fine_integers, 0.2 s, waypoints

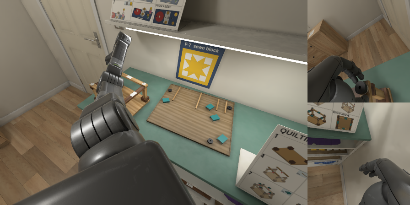R 277 -375 204, -25 4 -97, 95 -16 -26, 96, tips 15 -12 123, 21 106 124, 4 106 125, -13 107 122, -28 104 102. L 156 864 170, 0 0 -100, 69 -73 0, 32, tips 15 -24 124, 24 -70 126, 6 -71 125, -10 -40 66, -22 -40 58. Base. Head 62 46. Camera 29 73 618, 32 61 -72, 88 -47 0
27715,-37532,20421,-22413,-18919,2468,9600,1496,-1205,12306,2111,10566,12423,396,10634,12532,-1254,10669,12162,-2814,10436,10223,15574,86408,17038,29200,11582,42,3187,1508,-2365,12418,2403,-7023,12564,596,-7080,12518,-992,-3998,6574,-2188,-3981,5797,0,0,0,10822,7999

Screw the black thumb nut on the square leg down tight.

27690,-37577,20419,-22433,-18924,2468,9600,1492,-1200,12307,2112,10562,12425,393,10631,12533,-1256,10666,12164,-2816,10434,10224,15519,86487,17004,28251,13709,47,3199,1525,-2410,12387,2406,-7101,12561,595,-7087,12514,-993,-4002,6611,-2130,-3882,5950,-6,8,3,10825,7999
